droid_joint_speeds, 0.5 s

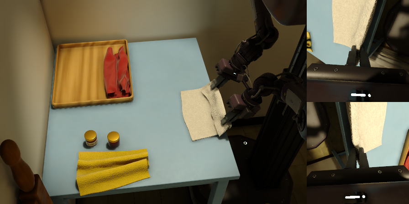R joints -8 33 -89 95 59 -43 -50, 191 -99 51, 52 0 -85, 85 0 52, 6. L joints 6 31 -105 94 62 -54 -34, 193 79 53, 50 0 -87, -86 -12 -50, 8. Torso joints 945. Base. Camera 547 810 1039, -8 -65 -75, -99 12 0

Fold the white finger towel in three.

[-0.05, 0.15, 0.59, 0.38, -1.07, -0.60, 0.37, 0.94, -0.20, 0.23, 0.85, 0.38, -1.38, -0.35, 0.33, 0.94, 0.000, 0.000, 0.000, 0.000]
